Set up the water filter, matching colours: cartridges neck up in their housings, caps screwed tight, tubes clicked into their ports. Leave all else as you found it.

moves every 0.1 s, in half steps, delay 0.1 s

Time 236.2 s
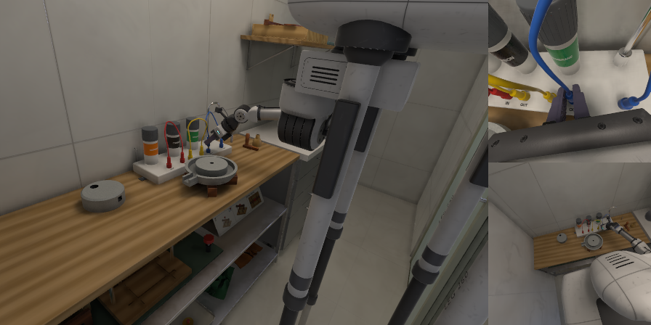C525 R466610528434572523534501594012e589553483

R500514500e500504500
R500514498
hold
R502510498
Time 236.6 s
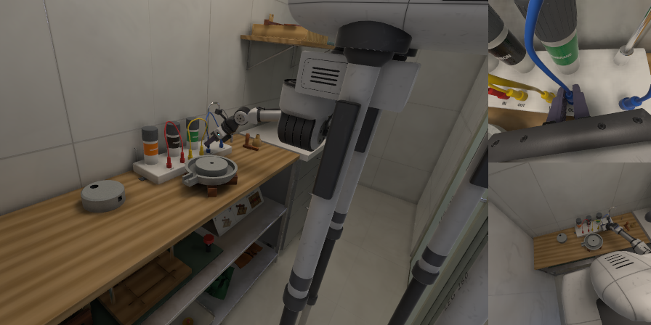C525 R466612528434571524534500594012e589554483

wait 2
R502514498
R502522498
R502528498
R502534498
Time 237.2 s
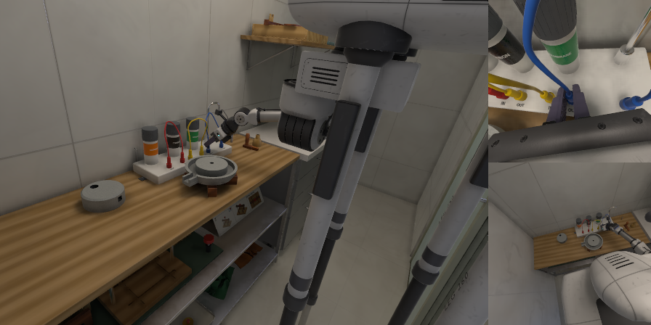C525 R466612528433570524534500594012e589555483

R502540498
R502544498
hold
R502538498
